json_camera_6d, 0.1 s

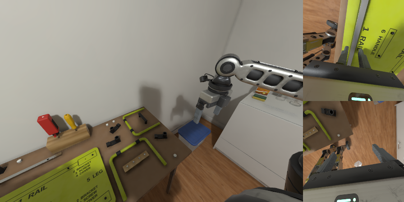R 236 63 429, 0 83 56, 90 -24 36, 110. L -343 418 272, 0 83 55, -61 -44 66, 30. Base. Head -26 34. Camera 561, 0 -83 -55
{"right": {"position": [0.236, 0.063, 0.429], "rotation": [-0.429, -0.503, 0.750, 0.903, -0.238, 0.357], "gripper": 0.110}, "left": {"position": [-0.343, 0.418, 0.272], "rotation": [-0.791, 0.335, -0.512, -0.612, -0.439, 0.658], "gripper": 0.030}, "base": [0.000, 0.000, 0.000], "head": [-0.445, 0.586]}

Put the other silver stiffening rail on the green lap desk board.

{"right": {"position": [0.235, 0.063, 0.429], "rotation": [-0.429, -0.503, 0.750, 0.903, -0.238, 0.357], "gripper": 0.110}, "left": {"position": [-0.343, 0.398, 0.259], "rotation": [-0.791, 0.333, -0.512, -0.611, -0.438, 0.659], "gripper": 0.030}, "base": [0.000, 0.000, 0.000], "head": [-0.445, 0.586]}
